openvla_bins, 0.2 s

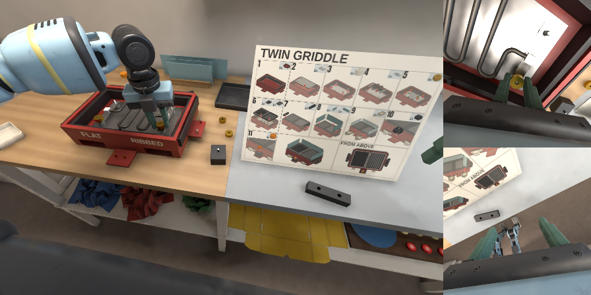R 393 28 288, 0 64 77, 91 32 -26, 80. L -180 -71 524, 0 64 77, 99 -9 8, 25. Base. Head 10 50. Camera 434, 0 -64 -77

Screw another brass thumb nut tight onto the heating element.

128 128 128 128 128 128 186 128 128 128 129 183 193 44 128 128 128 128 128
